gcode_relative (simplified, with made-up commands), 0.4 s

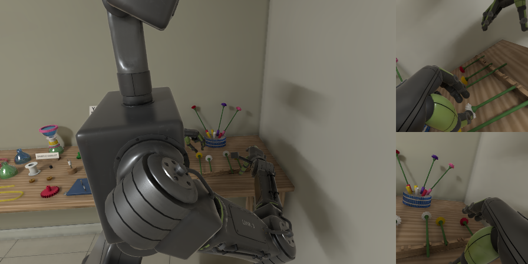R 404 316 116, -11 65 -75, 56 67 49, 96, tips 15 -12 123, 21 106 124, 4 106 125, -13 107 122, -28 104 102. L 239 529 90, 39 -18 -90, -90 13 -42, 20, tips 15 -30 124, 23 -64 126, 6 -64 126, -9 -40 66, -21 -39 59. Base. Camera 63 -461 637, 16 90 -41, 98 -19 -4

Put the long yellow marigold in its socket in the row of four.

T2 G91 G1 X0.0 Y-1.9 Z-2.3 A-0.8 B-0.3 C-0.1 S19.6
